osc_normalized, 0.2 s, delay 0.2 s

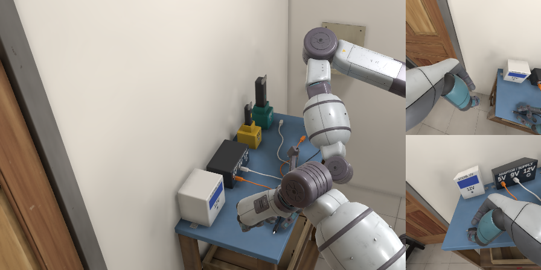R 611 180 30, 24 74 -62, 93 -35 -6, 9, tips 21 37 153, 23 79 155, 8 54 93. L 617 423 294, 2 -42 -91, -91 -38 16, 10, tips 22 -37 153, 23 -79 155, 8 -55 93. Base. Camera 425 1249 1233, 29 -74 -61, -95 -29 -10

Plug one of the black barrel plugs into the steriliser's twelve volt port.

[0.001, 0.007, -0.041, 0.000, 0.000, 0.000, 0.84, 0.000, 0.000, 0.000, 0.000, 0.000, 0.000, 0.000, 0.000, 0.000, 0.000, 0.000, 0.000, 0.000, 0.000, 0.000, 0.83, 0.000, 0.000, 0.000, 0.000, 0.000, 0.000, 0.000, 0.000, 0.000, 0.000, 0.000, 0.000]
